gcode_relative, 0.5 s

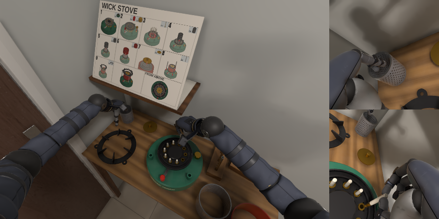R 541 14 183, 7 6 -100, 73 68 10, 0, tips 18 35 106, 19 55 107, 7 43 69, -10 41 61, -21 40 55. L 644 348 132, 0 0 -100, -100 4 0, 94, tips 15 8 124, 24 -102 126, 6 -102 126, -10 -40 66, -22 -39 60. Base. Camera 130 16 770, 68 12 -72, 18 -98 0

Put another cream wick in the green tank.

T1 G91 G1 X0.1 Y2.0 Z-7.0 A-0.2 B0.4 C0.3 S0.0
T2 G91 G1 X0.0 Y0.0 Z0.0 A0.0 B0.0 C0.0 S94.0
